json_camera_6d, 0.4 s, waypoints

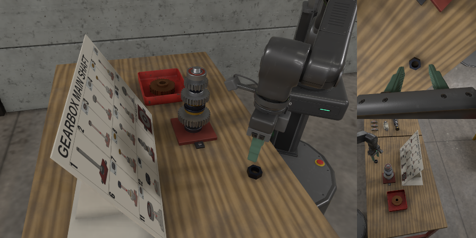R 181 67 665, -4 78 63, 45 -54 71, 50. Base. Camera 537, 2 -79 -61
{"arm": {"position": [0.181, 0.067, 0.665], "rotation": [-0.890, -0.315, 0.330, 0.454, -0.544, 0.706], "gripper": 0.050}, "base": [0.000, 0.000, 0.000]}

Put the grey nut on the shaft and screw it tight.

{"arm": {"position": [0.186, 0.085, 0.668], "rotation": [-0.891, -0.292, 0.348, 0.454, -0.542, 0.707], "gripper": 0.050}, "base": [0.000, 0.000, 0.000]}
